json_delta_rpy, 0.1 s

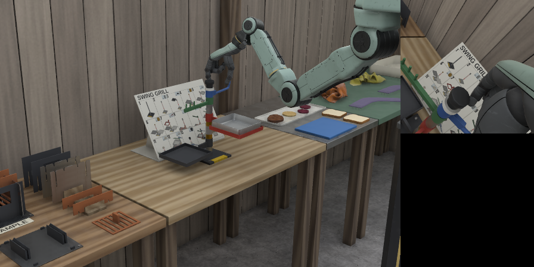R 770 -115 341, 5 1 -100, 94 34 5, 35, tips 20 21 148, 18 98 150, 8 53 89, -13 49 80. Base. Camera -570 1681 887, 59 -74 -33, -78 -63 0

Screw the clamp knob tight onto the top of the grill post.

{"arm": {"position": {"x": -5.7, "y": 1.9, "z": -0.1}, "grip": 0.25, "index": {"index_x": 0.1, "index_y": -1.1, "index_z": -0.3}}, "base": {"forward": -0.1, "left": 0.0, "turn_left": -0.1}}
